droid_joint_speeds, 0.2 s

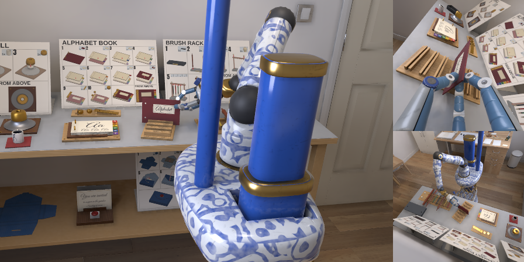R joints 40 49 30 113 65 49 -60, 526 106 893, 25 87 -41, 96 -28 1, 0, tips 0 -8 146, 5 5 146, -6 5 145. Torso joints 508. Base. Camera -970 426 1476, 88 -24 -41, -23 -97 6

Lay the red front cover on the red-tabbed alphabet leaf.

[0.01, -0.01, -0.01, -0.01, -0.02, 0.02, 0.01, 0.83, 0.000, 0.012, -0.010, -0.015, -0.011, -0.014, 0.009, -0.012, -0.011, 0.000, 0.000, 0.000, 0.00]
